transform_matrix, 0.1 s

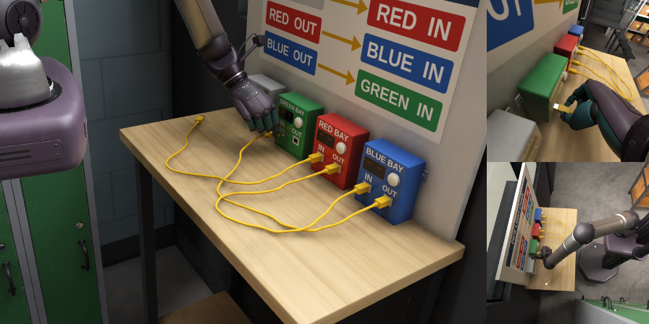R 592 218 933, 42 5 -91, 11 -99 0, 2, tips 15 35 124, 16 60 125, 7 45 63, -10 43 56, -22 42 50. Base. Camera 90 -689 1413, 38 79 -48, 91 -41 5
matrix: 0.901 0.108 0.420 0.592 0.096 -0.994 0.050 0.218 0.423 -0.005 -0.906 0.933; gripper: 0.002; thumb: 0.015 0.035 0.124; index: 0.016 0.060 0.125; middle: 0.007 0.045 0.063; ring: -0.010 0.043 0.056; little: -0.022 0.042 0.050
base: 0.000 0.000 0.000

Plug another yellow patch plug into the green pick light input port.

matrix: 0.901 0.108 0.421 0.595 0.096 -0.994 0.050 0.218 0.424 -0.004 -0.906 0.934; gripper: 0.000; thumb: 0.020 0.063 0.112; index: 0.022 0.031 0.111; ring: -0.011 0.042 0.056
